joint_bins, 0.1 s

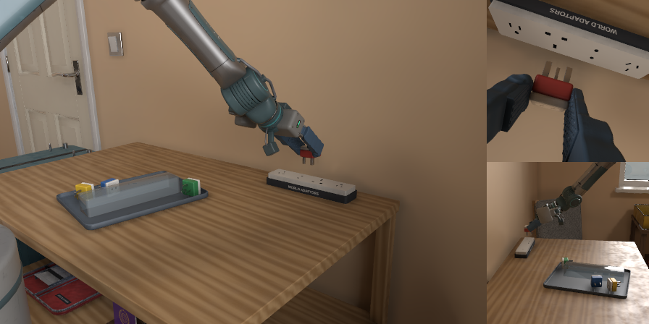R joints 34 42 96 -57 -15 43, 700 -388 896, 74 -24 -63, 28 96 -3, 37. Torso joints 106. Base. Camera -248 -686 1152, 87 41 -28, 43 -90 -2

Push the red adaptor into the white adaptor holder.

129 131 127 132 125 123 77 128 128 128 128
